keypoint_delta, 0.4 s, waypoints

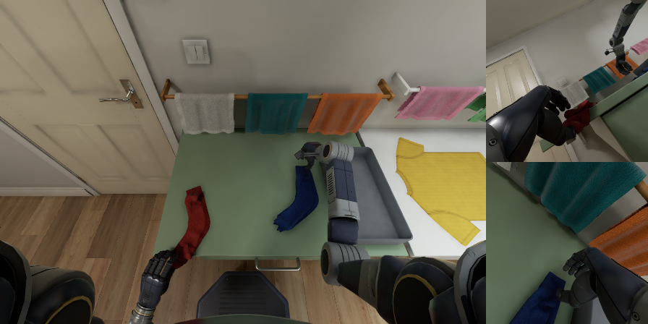R 262 681 475, 0 100 0, -5 0 100, 37, tips 15 21 124, 21 73 125, 4 73 125, -13 73 122, -28 76 109. L -236 752 114, 31 38 87, -13 92 -36, 36, tips 16 -24 123, 21 -74 125, 4 -77 125, -13 -74 122, -28 -76 109. Base. Head 0 55. Camera 1559, 0 82 57, 100 0 0

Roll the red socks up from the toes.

R500500501500500494500500503t500500500i500498500m500500500r500500500l500499500 L499498496502497502501505499t499500501i500504501m500505500r500504500l500504500 B500500500
